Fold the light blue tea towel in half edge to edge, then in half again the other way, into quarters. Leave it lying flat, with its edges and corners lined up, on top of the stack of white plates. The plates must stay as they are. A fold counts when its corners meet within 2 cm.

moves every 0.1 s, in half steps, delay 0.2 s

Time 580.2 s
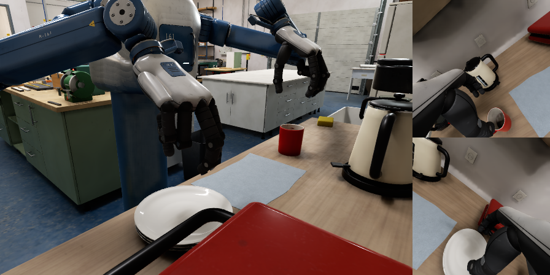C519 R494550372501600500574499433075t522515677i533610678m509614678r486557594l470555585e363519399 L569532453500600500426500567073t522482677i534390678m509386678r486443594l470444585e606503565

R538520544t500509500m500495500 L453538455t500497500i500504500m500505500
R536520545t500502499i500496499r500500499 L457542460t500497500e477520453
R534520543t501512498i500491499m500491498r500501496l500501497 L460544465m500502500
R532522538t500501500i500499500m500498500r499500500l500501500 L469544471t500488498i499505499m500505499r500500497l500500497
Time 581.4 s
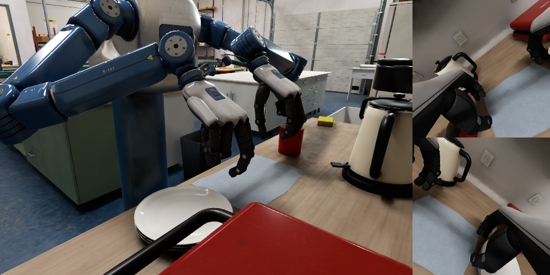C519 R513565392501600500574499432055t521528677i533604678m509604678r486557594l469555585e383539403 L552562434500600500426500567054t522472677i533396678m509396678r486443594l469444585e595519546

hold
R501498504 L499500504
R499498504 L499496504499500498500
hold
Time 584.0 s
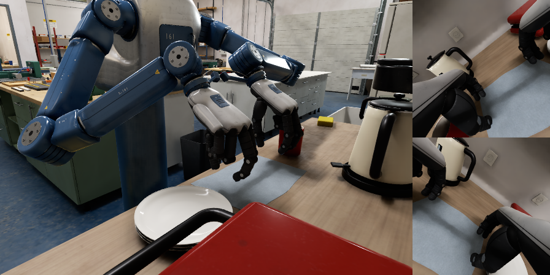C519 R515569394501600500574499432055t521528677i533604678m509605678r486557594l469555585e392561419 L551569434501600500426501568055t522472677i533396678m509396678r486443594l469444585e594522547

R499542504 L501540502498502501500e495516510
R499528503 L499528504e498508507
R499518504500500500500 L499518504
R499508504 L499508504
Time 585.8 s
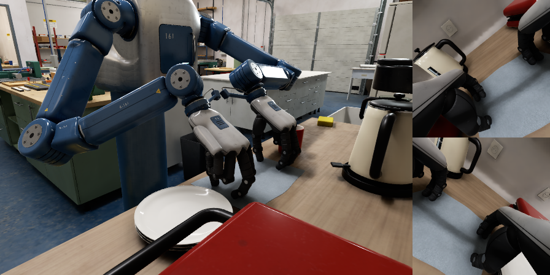C519 R515580395501600500573499432051t521529677i534602678m509600677r486557594l469555585e389563424 L551581433500600499427500569050t520471677i533399678m509400677r486443594l469444585e592527550

Rt500506500i500495500m500496500 Lt501494500i500504500m500504500
Ri500495500m500496501 Li500504500m500504501
Rt500507500i500494500m500496501 Lt501493500i500504501m500504501
Ri500494500m500495500 Li500504500m500504500
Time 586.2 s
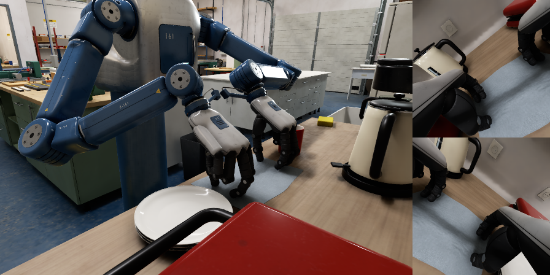C519 R515580395501600500573499432047t521529677i534600678m509596678r486557594l469555585e389563424 L551581433499600499427500569045t520470677i533403678m509404678r486443594l469444585e592527550

Rt500508500i500494500m500494500 Lt501492499i500505500m500505500
Rt500508499i500494500m500495500 Lt501491500i500506500m500505500
Rt500510499i500493500m500495500 Lt501492499i500505500m500505500
Ri500493499m500495500 Lt501491499i500506500m500505500
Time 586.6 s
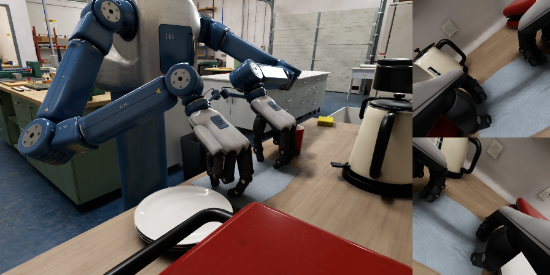C519 R515580395500600500573500432040t521530678i534594679m509589678r486557594l469555585e389563423 L551580433500600499427500569038t520468677i534408678m509410678r486443594l469444585e592527550

Rt501508499i499492499m500495499 Lt501490499i500506500m500505500
Rt501508499i499493499m500494499 Li500506500m500505500
Ri500495500m500495500 Lt501493500i500501500m500505500
Ri500496500m500496500 Lt501492500m500505500
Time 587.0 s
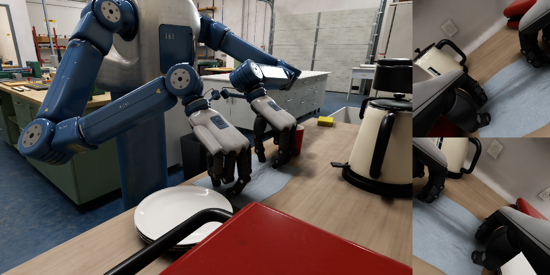C519 R514580395500600500573500432028t521535677i533585678m509583678r486557594l469555585e389563423 L551580433500600499427501569026t521463677i534415678m509417678r486443594l469444585e592527550

Rt500508500i500495500m500495500 Lt501492500i500498500m500505500
Ri500495500m500495500 Lt501491499m500505500
Rt500509500i500495500m500495500 Lt501489499m500505500
Rt501511499i500495500m500494500 Lm500505500
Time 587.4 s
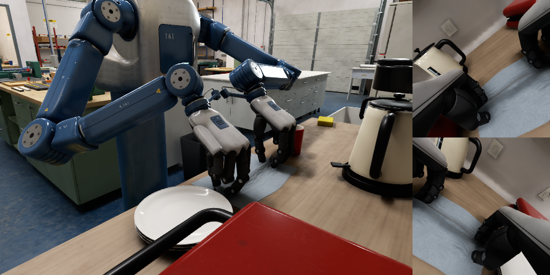C519 R514580395500600500573500432022t521536678i534580678m509579678r486557594l469555585e389563423 L551580434499600500427500569021t521461678i534414678m509422678r486443594l469444585e592527550

Rt501512499i500494500m500494500 Lt501489499m500506500
Rt501513499i500494500m500494500 Lt501488499m500506500
Rt501513499i500494500m500495500 Lt501487499
Rt500513498i500495499m500496499 Lt501486498
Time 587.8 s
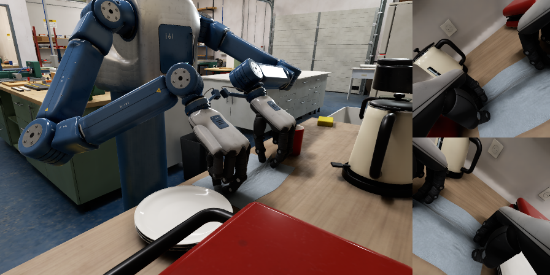C519 R514580395500600500573500432011t521540678i534573679m509572679r486557594l469555585e389563423 L551580434499600500428499569016t520459679i534414678m509429678r486443594l469444585e592527550

Rt500513498 Lt501484498
Rt500512499 Lt501484498
Rt500511499 Lt501485498
Rt501512497i499500500m499496498 Lt501485498
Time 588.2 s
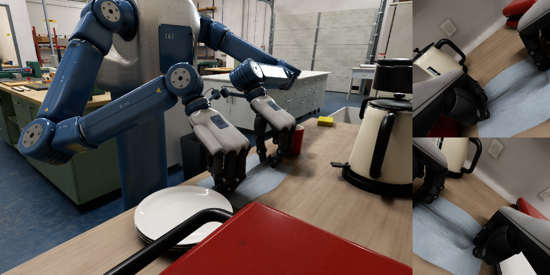C519 R514580395500600500573500432002t521546678i533567677m509571678r486557594l469555585e390563423 L551580434499600500427499569009t521453679i534413678m509431678r486443594l469444585e592527550

Rt502525492i498495498m498491495r500500496l501501497 Lt501486498
Rt504537486i496489495m498485492l501501496 Lt502480494i499507498m499506497r500500498l501500498
Rt505540485i496487495m498485492r500500496 Lt503469488i498513496m498513493r500500496l501499496
Rr500500496l501501496 Lt504459482i497517494m497518489r500500496
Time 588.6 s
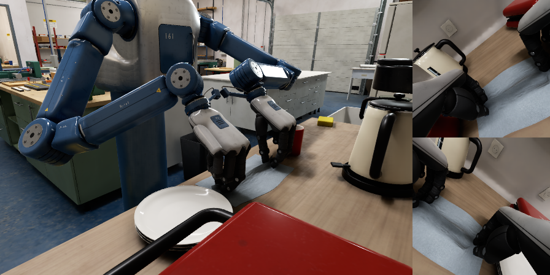C519 R515580395500600501573500432000t520547678i532565676m509568677r486557590l470556581e390563423 L551580433499600500427500569003t521447679i533417677m510428679r486443593l470444584e592527550

Rm496486492r500500496 Lt504460483m498518490r500500496l501499496
Rr500500496l501501497 Lr500500496l501499497
Rr500501496l500501497 Lr500500496l501499497
Rr499501496l500501497 Lr500499496l500499497
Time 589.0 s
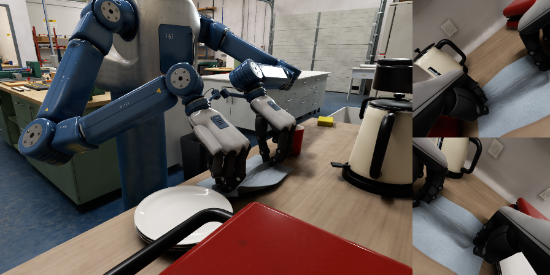C519 R514580395500600500573500432000t521548678i533567677m511568677r486557586l470557578e389563423 L551581434500600499427500569000t523442677i532421676m503433677r486443588l470443579e592527550

Rr499501496l500501497 Lt502465485m504512493r500499496l500500497
Rr499501497l500501497 Lr500499496l500499497
Rr500501497l500501497 Lr499499496l500499497
Rr500502498 Lm499515492l500499497
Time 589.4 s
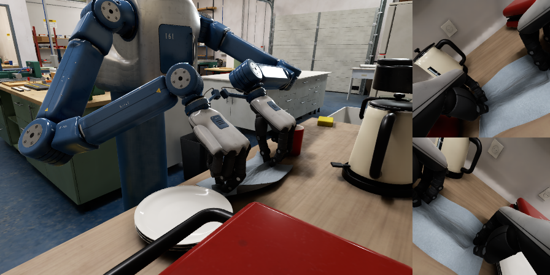C519 R514580395500600500573500432000t521548678i532567677m511568677r486558582l469559574e389563423 L551581434500600499427500569000t526441677i532420676m508431678r486442584l470442576e592527550

Rl500500499 Lr499498498
Rr499502499 L501516502r500498498
Lm496514492
Lt497465485r500498499
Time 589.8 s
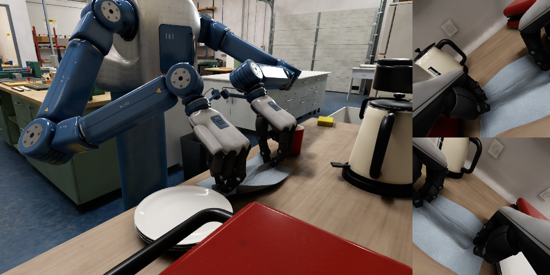C519 R514580395500600500573500432000t521548678i532567677m511568677r485560579l469559572e389563423 L552581434500600499427501569000t529441677i533419677m511431678r486439580l469441573e592527550

hold
Rt504538486m496487492
R500516500t503528490i498495497m497494495r500500502l501499502
R500514500t502506496i501515502m498516500r500498506l501498505
Rt500484499i502529502m499529501r500497511l501497510
R502512499t500476500i502530501m499528501r500498507l501498506
Rt500471502i501528501m499527501
Rt500479500i500522499m498522500r500500503l501500502
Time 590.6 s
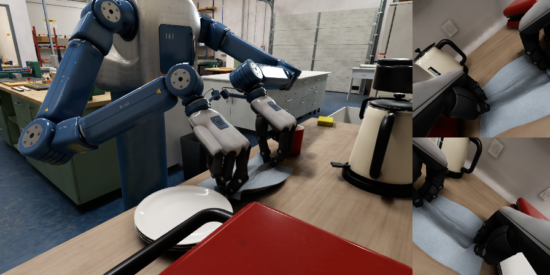C519 R515581395500600500573500432017t521546675i533581677m510587677r486558588l469556580e389564424 L552581434500600499427501569000t529441677i533419677m511431678r486439580l469441573e592527550

Rt501484500i499520499m499517500
Ri500516499m500506500r500500503l500500502
Rt501492501i500513500m500507501r500500502l501500502
Rt501509500i500495501m501498501r500499500l501500500
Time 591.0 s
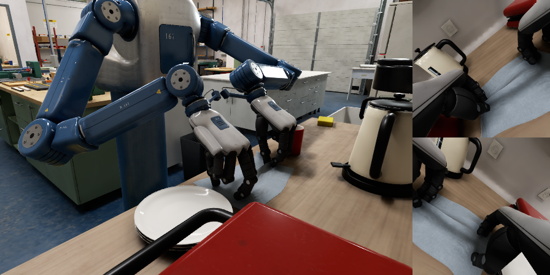C519 R515581394501600499573499432060t521528675i533609676m508611676r486558592l470556583e389564424 L552581434500600499427501569000t529441677i533419677m511431678r486439580l469441573e592527550

Rt501522497i500484500m500492499r500500496l501500497
Rt502533493i499478499m500486498
Rt502528493i499484498m500487497r500500496l501501496
Rt501513497i499488499m500492499r500501496l501501497
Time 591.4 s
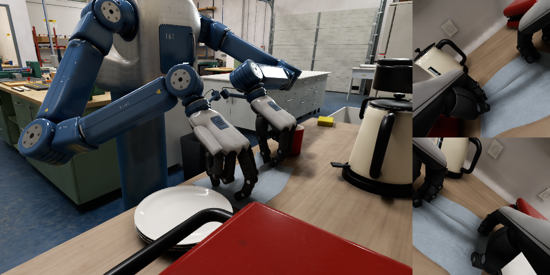C519 R515581394501600499573498432035t522547673i533603677m508604676r486557589l470556581e389564424 L552581434500600499427501569000t529441677i533419677m511431678r486439580l469441573e592527550

Rt500498502i500495500m500498501r500501496l501501497
Rt499490505i501498501m500501502r500501496l500501497
Rt499489505i501500501m500502502r500501496l500501497
Rt499491503r500501496l500501497
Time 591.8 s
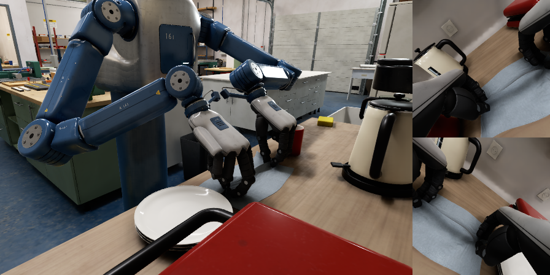C519 R515581394502600499573498432016t523558671i533595676m508597675r486558586l470557577e388564424 L552581434500600499427501569000t529441677i533419677m511431678r486439580l469441573e592527550

Rt499494502l500501497
Rt499494502i500500501m500502501r499502499l500500499
Rt499494502r499501501l501500501
R498498505t499493502m500501501r500500502l501499502
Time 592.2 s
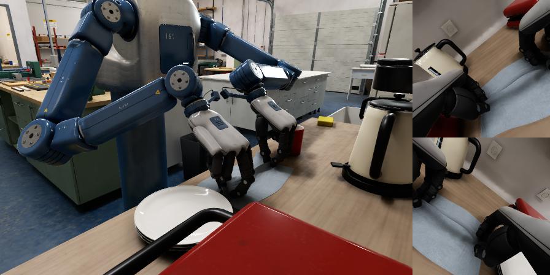C519 R515581394502600499573498432024t522551674i533595677m508598676r486559581l469559574e388564424 L552581434500600499427501569000t529441677i533419677m511431678r486439580l469441573e592527550

R496486506t499491502i500501500m500499501r500500505l501498505
R496472506t500490501m500497501r500499505
R498464505t500493501r500496506l501498508
R499474504r500497506
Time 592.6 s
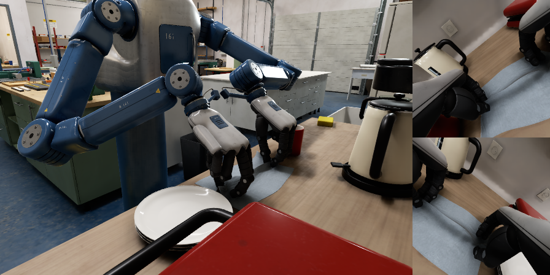C519 R514578395501600499573499432034t521541676i533595678m508598678r486559586l470557578e389563423 L552581433500600499427501569000t529441677i533419677m511431678r486439580l469441573e592527550

Rl500499505
R500498500i501501501l500500502
Rr500501502
hold
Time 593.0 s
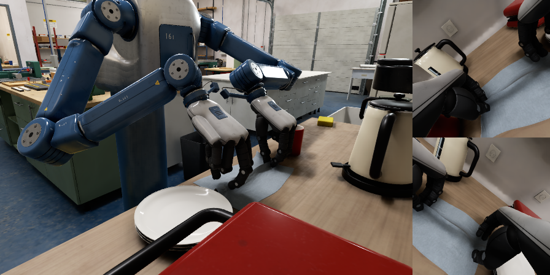C519 R514575395501600499573499432038t521537677i533596678m508596678r486556592l469555585e390562422 L552581433500600499427501569000t529441677i533419677m511431678r486439580l469441573e592527550

hold
hold
R501500502
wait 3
R501508502t500498500i500501500m500502500
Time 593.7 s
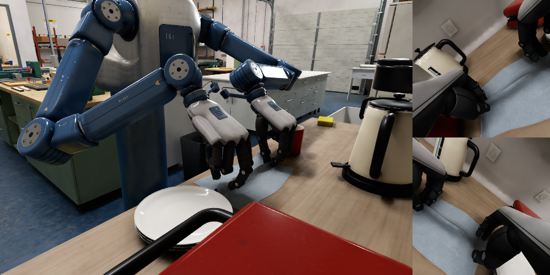C519 R514575395501600499573499432038t521537677i534597678m508596678r486557594l470555585e390562422 L552581433500600499427501569000t529441677i533419677m511431678r486439580l469441573e592527550

R499518503t500496500i500503500m500504500
R497522503
R497520503
R499520504
R499520504
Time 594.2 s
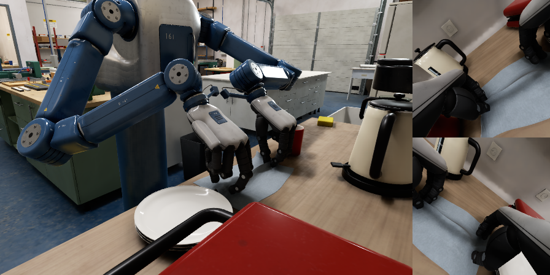C519 R513579395501600499573499432045t521533677i534599678m508600678r486557594l470555585e388563424 L552581433500600499427501569000t529441677i533419677m511431678r486439580l469441573e592527550

R499514504501500502500
Ri500501500m501500500
Rt501499500
hold
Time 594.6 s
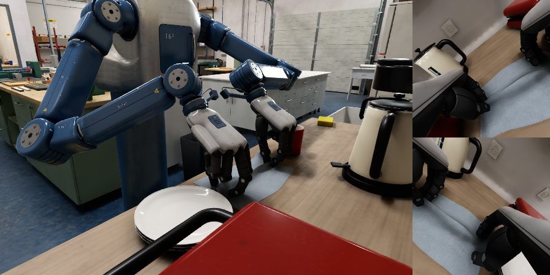C519 R514580395501600499573499432045t520533677i534600678m509600678r486557594l470555585e388564424 L552581434500600499427501569000t529441677i533419677m511431678r486439580l469441573e592527550

Rt501502500i500498500m500498500
Rt501505500i500495500m500495500
hold
Rt501505500i500495500m500495500
Rt501505500i500495500m500495500
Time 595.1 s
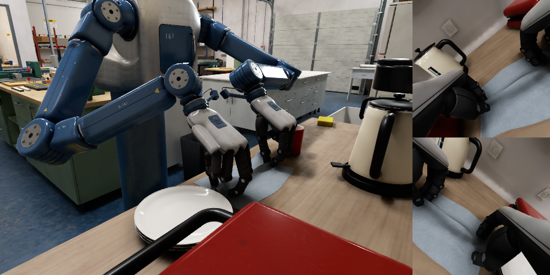C519 R514580395501600499573499432040t520535677i534597678m509596678r486557594l470555585e388564424 L552581434500600499427501569000t529441677i533419677m511431678r486439580l469441573e592527550

Rt501505500i500495500m500495500
Rt501505500i500494500m500495500
Rt501506500i500494500m500495500
Rt501506500i500494500m500495500
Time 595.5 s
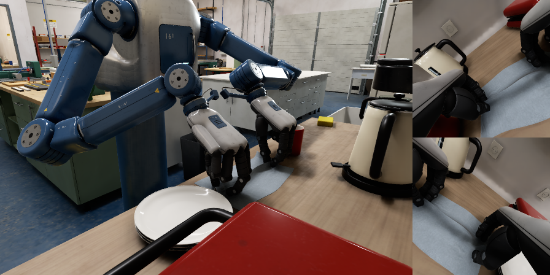C519 R514580396501600499573499432031t521538677i534591678m509589678r486557594l470555585e388564424 L552581434500600499427501569000t529441677i533419677m511431678r486439580l469441573e592527550

Rt501506500i500494500m500495500
Rt501507500i500494500m500495500
Rt501507500i499494500m500495500
Rt501507500i499493500m500495500
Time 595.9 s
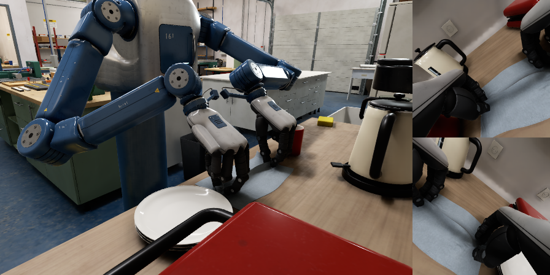C519 R514580396500600499573499432020t521542677i534585679m509583678r486557594l470555585e388564424 L552581434500600499427501569000t529441677i533419677m511431678r486439580l469441573e592527550

Rt501503499i500493499m500495500
Ri500493499m500495500
Ri500499499m500494500
Rm500494500
